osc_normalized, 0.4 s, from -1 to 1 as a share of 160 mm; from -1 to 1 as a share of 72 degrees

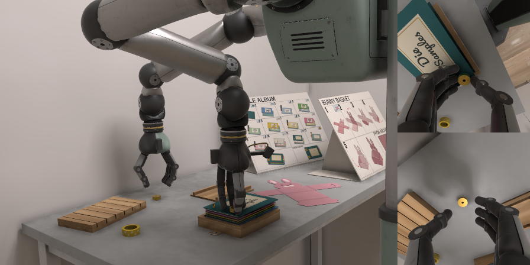R 625 -47 59, -1 0 -100, -46 -89 1, 44, tips 0 -32 145, 23 30 147, 0 30 146, -23 30 146. L 282 38 67, 1 0 -100, -76 65 0, 22, tips 0 22 145, 23 -18 146, 0 -18 147, -23 -18 146. Base. Camera -289 830 376, 64 -76 -14, -77 -64 -4

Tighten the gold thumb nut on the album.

[0.000, 0.002, 0.000, 0.000, 0.000, 0.000, 0.30, 0.000, 0.000, 0.000, 0.000, 0.000, 0.000, 0.000, 0.000, 0.000, 0.000, 0.000, 0.000, 0.001, 0.011, -0.001, 0.007, 0.001, -0.662, 0.97, 0.000, -0.145, -0.068, 0.000, 0.074, -0.024, 0.000, 0.085, -0.033, 0.000, 0.065, -0.025, 0.000, 0.000, 0.000]
